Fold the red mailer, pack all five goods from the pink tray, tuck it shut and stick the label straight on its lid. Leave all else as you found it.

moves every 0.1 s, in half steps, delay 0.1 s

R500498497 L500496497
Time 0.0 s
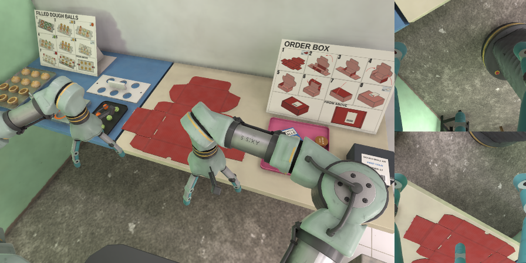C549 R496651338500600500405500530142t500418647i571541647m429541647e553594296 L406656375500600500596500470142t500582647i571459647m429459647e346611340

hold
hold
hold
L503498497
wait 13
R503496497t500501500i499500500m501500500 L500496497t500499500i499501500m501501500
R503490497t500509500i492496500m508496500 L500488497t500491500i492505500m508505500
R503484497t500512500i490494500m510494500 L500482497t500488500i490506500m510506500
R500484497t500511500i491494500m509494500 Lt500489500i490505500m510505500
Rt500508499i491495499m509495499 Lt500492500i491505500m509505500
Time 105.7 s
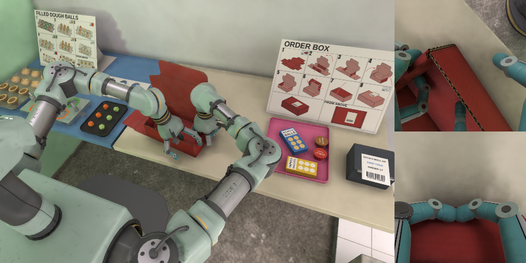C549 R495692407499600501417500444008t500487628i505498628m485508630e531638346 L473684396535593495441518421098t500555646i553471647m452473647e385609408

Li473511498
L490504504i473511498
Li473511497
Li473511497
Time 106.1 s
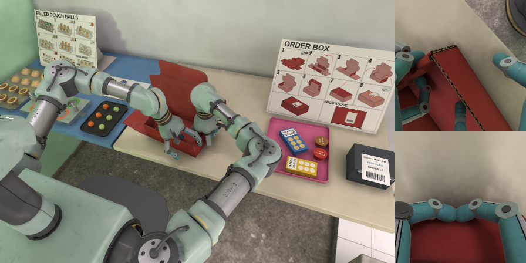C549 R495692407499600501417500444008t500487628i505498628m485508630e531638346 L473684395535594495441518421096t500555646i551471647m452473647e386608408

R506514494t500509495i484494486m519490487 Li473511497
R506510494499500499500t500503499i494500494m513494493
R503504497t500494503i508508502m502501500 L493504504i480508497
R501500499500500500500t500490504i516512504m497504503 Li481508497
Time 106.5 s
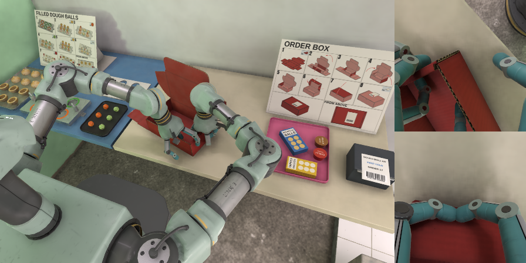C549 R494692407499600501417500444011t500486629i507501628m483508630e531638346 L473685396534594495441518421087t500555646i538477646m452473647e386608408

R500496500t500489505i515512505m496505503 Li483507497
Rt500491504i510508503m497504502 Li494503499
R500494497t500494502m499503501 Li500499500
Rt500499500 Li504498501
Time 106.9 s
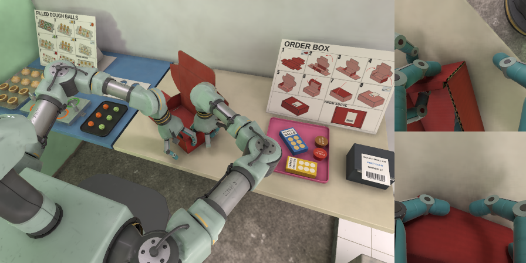C549 R494692407499600501417500444032t500475634i520511633m478512633e531638346 L472685396534594495441517421082t500555646i530480645m452473647e385608408

Rt500502499m501501500 Li508496501
Rm502500499 Li510495501
Li512495501
Rt500502499m503499499 Li510496501
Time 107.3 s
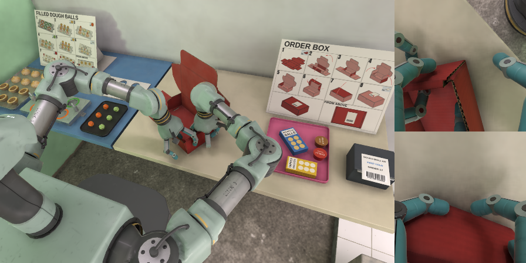C549 R495691407499600501417500444032t500476633i520511633m478513633e531638346 L472685396534594495441517421089t500555646i540476646m452473647e385608408

Li507497500
Li504498500
Rm503498499
hold
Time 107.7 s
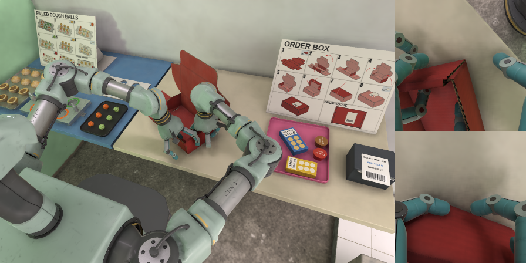C549 R495692407499600501417500444031t500477633i520512633m479513633e531638346 L472685396534594495441517421094t500555646i547473647m452473647e385608408

Rm503498499
R499498496m503498499
hold
Rm503497498
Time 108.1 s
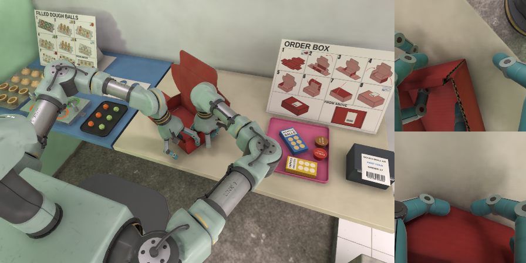C549 R495692407499600501417500444031t500477633i520512633m480512633e531638346 L472685396534594495441517421094t500555646i547472647m452473647e385608408

hold
hold
R499496499
Rm503498499
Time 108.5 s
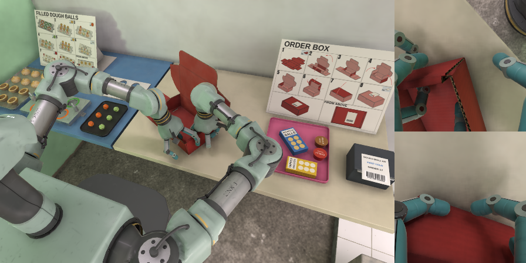C549 R495692407499600501417500444030t500477633i520512633m480512633e531638346 L472685396534594495441517421094t500555646i547472647m452473647e385608408

L497502500
L496504501
hold
Rt500502499
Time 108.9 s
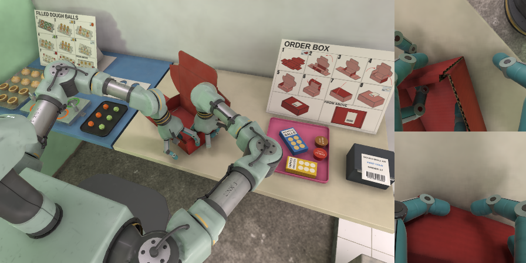C549 R495692407499600501417500444030t500477633i520512633m480511633e531638346 L472686397534594495441517421094t500555646i547472647m452473647e385609408

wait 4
Rt500501500
hold
Rm502499498
hold
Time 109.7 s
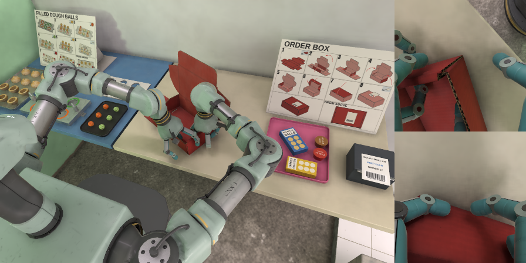C549 R495691407499600501417500444029t500477633i520512633m480511633e531638346 L472686397534594495441517421094t500555646i547472647m452473647e385609408

hold
Rt500500499
Rm502499499 L497498497
hold
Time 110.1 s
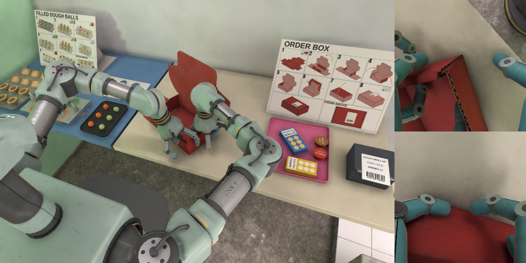C549 R495692407499600501417500444030t500477632i520512633m480511632e531638346 L472686397534594495441517421094t500555646i547472647m452473647e385609408

hold
hold
Rt500501500 L494500500
L493502501
Rt500500501m502500500
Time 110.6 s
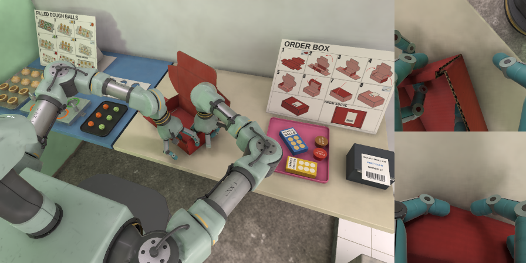C549 R495692407499600501417500444030t500477632i520512633m480511632e531638346 L471686397534594495441517421094t500555646i547472647m452473647e385609408

L496500499
hold
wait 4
Rt500501499 L501488496
L503480492
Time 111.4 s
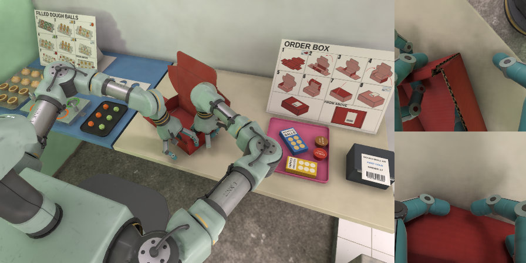C549 R495691407499600501417500444030t500477633i520512633m480512633e531638346 L471686397534594495441517421094t500555646i547472647m452473647e384609408

L504468490
L503460492
Rm502499499 L502456493
L503456492
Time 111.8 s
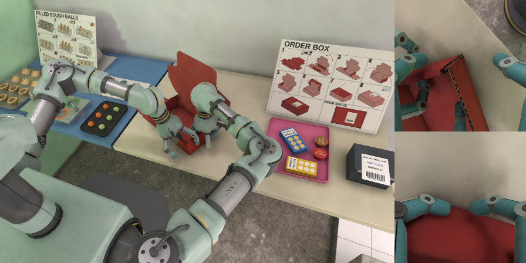C549 R495691407499600501417500444030t500477632i520512633m480512633e531638346 L471681396534594495441517421094t500555646i547472647m452473647e385605407

L510458490
L517462489
L514474492
hold
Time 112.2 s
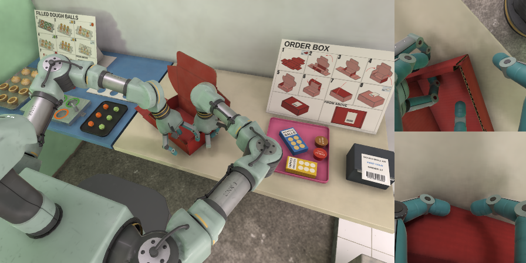C549 R495692407499600501417500444030t500477632i520512633m480512633e531638346 L474674394534594495441517421094t500555646i547472647m452473647e386601406

hold
hold
Rt500504500i496498500m501499499 L499498499
Rt500505500
Ri496498500m500499500
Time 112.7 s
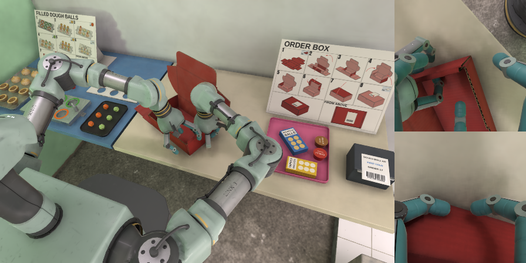C549 R495691407499600501417500444027t500479633i518510633m480512633e531638346 L474674394534594495441517421094t500555646i547472647m452473647e387601406

Rt500504500i496497500
Rt500504500i496497500m501500500
Rt500504500i496497500m501500500
Rt500504500i495498500
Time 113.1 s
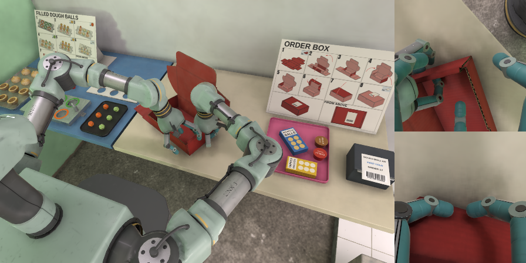C549 R495691407499600501417500444022t500483633i514508633m479512633e531638346 L474674394534594495441517421094t500555646i547472647m452473647e387601406

Rt500505499i495498500
Rt500505499i495498500
Rt500505499i495497500
Rt500505499i495497500
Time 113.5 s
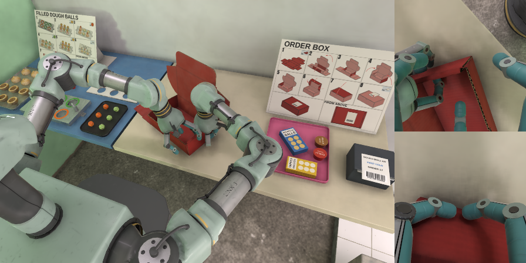C549 R495691407499600501417500444016t500487633i509505633m479513633e531638346 L474674394534594495441517421094t500555646i547472647m452473647e387601406

Rt500505499
Rt500505499
Rt500505499i498499499
Rt500506499
Rt500504497i495496496m506496497
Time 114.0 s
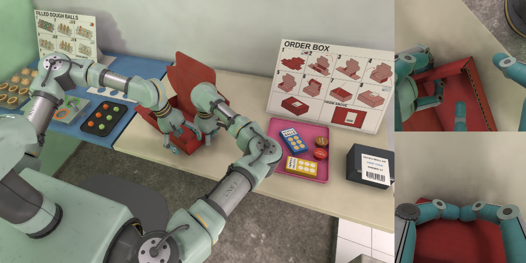C549 R495691407499600501417500444010t500492634i505504633m479513634e531638346 L474674394534594495441517421094t500555646i547472647m452473647e387601406

Rt500509492i487491488m515491490
Rt500515486i480487478m522486482
Rt500516486i480487478m522487482
hold
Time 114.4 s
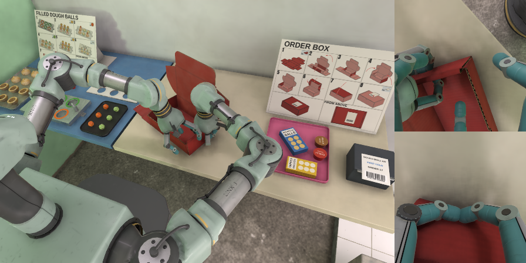C549 R495692407499600501417500444005t500493632i503503632m482511632e531638346 L474674394534594495441517421094t500555646i547472647m452473647e387601406

hold
hold
hold
hold
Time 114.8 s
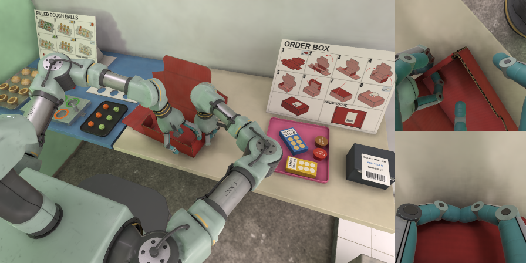C549 R495692407499600501417500444004t500493632i503502632m484512632e531638346 L474674394534594495441517421094t500555646i547472647m452473647e387601406

Rt500516487i479487478m519486483
hold
hold
hold
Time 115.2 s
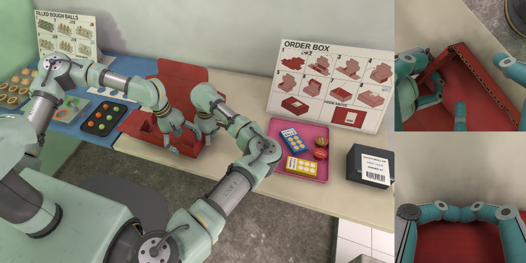C549 R495692407499600501417500444004t500493632i503502632m484512632e531638346 L474674394534594495441517421094t500555646i547472647m452473647e387601406

hold
Rt500514488i480489480m518487485
Rt500510492i485491486m513489490
Rt500506495i490495491m508492494
Rt500502498i495498496m503495498
Rt500499499i498501498m500497499
Ri498501499
Rt500500499i498501499
Ri498501499
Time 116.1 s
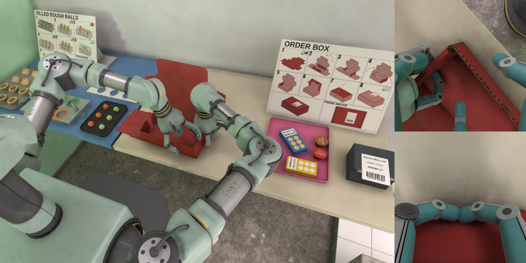C549 R495691407499600501417500444007t500490632i504503632m483511632e531638346 L474674394534594495441517421094t500555646i547472647m452473647e387601406

hold
hold
hold
hold
hold
hold
hold
hold
hold
hold
hold
hold
hold
hold
hold
Rt500502499
Ri498500499
hold
hold
hold
hold
hold
hold
hold
hold
hold
hold
hold
Rt500501499
hold
hold
hold
hold
hold
hold
hold
hold
hold
hold
hold
hold
hold
hold
Rt500502499
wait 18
Rt500501499
hold
hold
hold
hold
L492500500500502500500
L486502503500504500500
L482506504500504500500
L482506504500504500500
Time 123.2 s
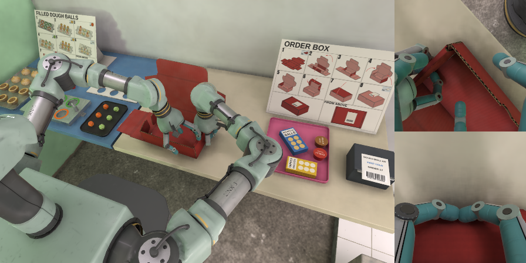C549 R495692407499600501417500444008t500490632i504503632m483511632e531638346 L473675395534594495440517422094t500555646i547472647m452473647e385601406

L487504501500504500500
L493500498
hold
hold
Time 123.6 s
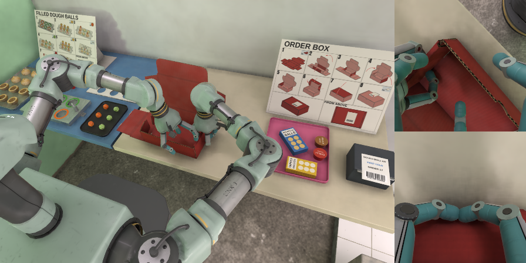C549 R495692407499600501417500444008t500490632i504503632m482511632e531638346 L471676395534594494439517423094t500555646i547472647m452473647e384602407

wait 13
L496504499
L496510499
L496516499
L496516499
